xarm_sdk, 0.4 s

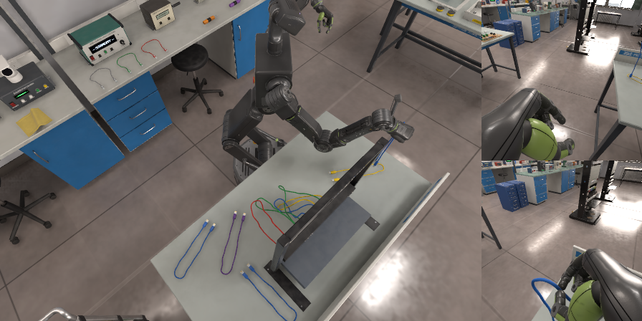R 587 -314 293, 28 49 -83, 86 -51 -1, 0, tips 18 35 106, 19 51 108, 6 44 67, -10 41 59, -22 41 54. L 333 419 286, -11 -63 -77, -99 17 1, 14, tips 15 -26 124, 15 -67 125, 6 -44 74, -10 -40 66, -21 -39 60. Base. Camera -44 -1056 1322, -7 49 -87, 100 4 -6
right.set_servo_cartesian([587.3, -314.2, 293.3, -179.4, -34.4, 58.8])
right.set_gripper_position(0)
right.move_thumb(18.2, 34.9, 106.4)
right.move_index(19.4, 50.5, 108.1)
right.move_middle(6.4, 44.3, 66.5)
right.move_ring(-9.9, 41.5, 59.0)
right.move_little(-21.6, 40.7, 53.5)
left.set_servo_cartesian([332.7, 419.3, 285.8, 179.6, -39.8, -99.6])
left.set_gripper_position(123)
left.move_thumb(14.8, -26.2, 124.3)
left.move_index(15.2, -66.7, 125.1)
left.move_middle(6.1, -43.6, 74.5)
left.move_ring(-9.7, -40.2, 66.3)
left.move_little(-21.5, -39.0, 59.7)
base.move(0.0, 0.0, 0.0)

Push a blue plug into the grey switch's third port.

right.set_servo_cartesian([587.3, -317.0, 292.7, -179.1, -34.5, 58.7])
right.set_gripper_position(2)
right.move_thumb(18.2, 39.1, 104.6)
right.move_index(20.2, 45.9, 105.2)
right.move_middle(6.5, 44.4, 66.3)
right.move_ring(-10.0, 41.4, 58.9)
right.move_little(-20.8, 40.7, 53.2)
left.set_servo_cartesian([332.8, 416.7, 286.9, 179.4, -39.6, -99.5])
left.set_gripper_position(127)
left.move_thumb(14.6, -25.5, 123.9)
left.move_index(14.5, -66.6, 125.1)
left.move_middle(5.9, -43.5, 74.0)
left.move_ring(-9.7, -40.4, 65.6)
left.move_little(-21.1, -38.8, 59.0)
base.move(-32.9, 43.3, -4.4)
